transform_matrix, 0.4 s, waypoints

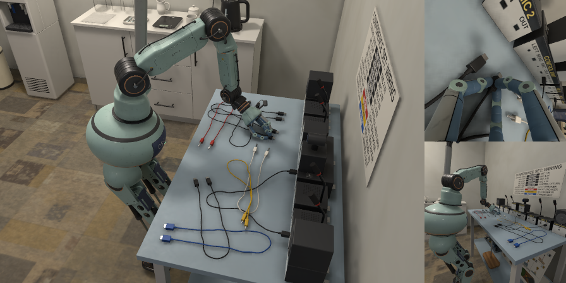R 510 181 16, 76 -30 -57, -5 -91 41, 8, tips 0 -13 143, 6 4 142, -12 10 145. Base. Camera 596 -1158 1027, -20 76 -62, 97 25 0
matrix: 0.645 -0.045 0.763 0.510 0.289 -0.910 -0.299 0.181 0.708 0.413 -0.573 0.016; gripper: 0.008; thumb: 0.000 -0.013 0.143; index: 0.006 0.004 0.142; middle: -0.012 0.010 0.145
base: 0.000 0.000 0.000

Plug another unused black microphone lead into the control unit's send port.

matrix: 0.627 -0.005 0.779 0.513 0.322 -0.909 -0.265 0.170 0.710 0.417 -0.568 0.050; gripper: 0.000; thumb: 0.000 -0.010 0.143; middle: -0.007 0.002 0.141
